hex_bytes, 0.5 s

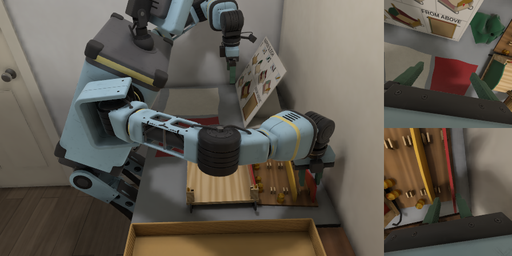R 318 690 650, 7 100 0, 100 -7 -1, 36. L 120 516 1090, -1 100 1, -1 1 -100, 110. Base. Camera 1527, -4 58 81, 100 7 0

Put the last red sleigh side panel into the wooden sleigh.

7FB86A8528287FA868D06800800800800800800000800800800
